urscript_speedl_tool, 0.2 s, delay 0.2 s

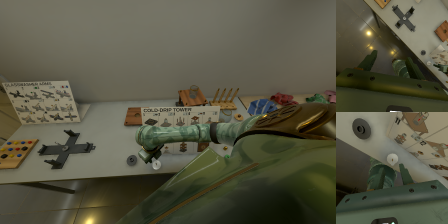R -71 571 200, 0 100 0, 66 0 75, 40. L -497 191 -68, -22 93 30, 81 1 58, 78. Base. Head -36 49. Camera 691, 0 75 66, 100 0 0

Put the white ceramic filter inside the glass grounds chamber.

speedl(in_tool([0.000, 0.000, 0.000, 0.00, 0.00, 0.00]), a=5) # right
rq_move(163) # right
speedl(in_tool([0.000, 0.000, 0.000, 0.00, 0.00, 0.00]), a=5) # left
rq_move(75) # left
set_base([0.000, 0.000, 0.00])
set_head([0.00, 0.00])
